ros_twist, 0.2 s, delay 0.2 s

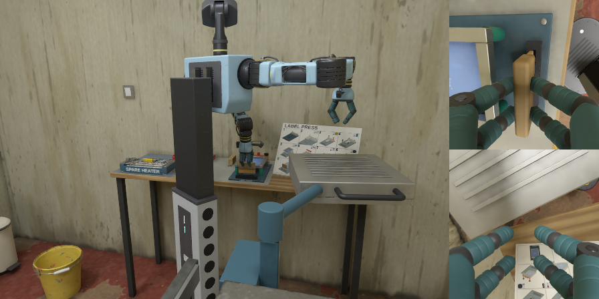R 387 -386 1215, 0 0 -100, -35 94 0, 21, tips 19 -18 131, 19 18 131, -19 18 131, -19 -18 131. L 254 56 952, 18 14 -97, -78 -58 -23, 9, tips 19 11 129, 19 -14 130, -19 -13 130, -19 12 130. Base. Camera -789 -1119 1426, 59 77 -25, 79 -61 -2

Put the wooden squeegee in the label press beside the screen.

right_twist: {linear: {x: 0.000, y: 0.000, z: 0.000}, angular: {x: 0.00, y: 0.00, z: 0.00}}
right_gripper: {position: 0.020}
right_thumb: {thumb_x: 0.000, thumb_y: 0.000, thumb_z: 0.000}
right_index: {index_x: 0.000, index_y: 0.000, index_z: 0.000}
right_middle: {middle_x: 0.000, middle_y: 0.000, middle_z: 0.000}
right_ring: {ring_x: 0.000, ring_y: 0.000, ring_z: 0.000}
left_twist: {linear: {x: -0.003, y: 0.004, z: -0.022}, angular: {x: 0.01, y: 0.01, z: -0.04}}
left_gripper: {position: 0.000}
left_thumb: {thumb_x: 0.000, thumb_y: 0.000, thumb_z: 0.000}
left_index: {index_x: 0.000, index_y: 0.000, index_z: 0.000}
left_middle: {middle_x: 0.000, middle_y: 0.000, middle_z: 0.000}
left_ring: {ring_x: 0.000, ring_y: 0.000, ring_z: 0.000}
cmd_vel: {linear: {x: 0.000, y: 0.000}, angular: {z: 0.00}}
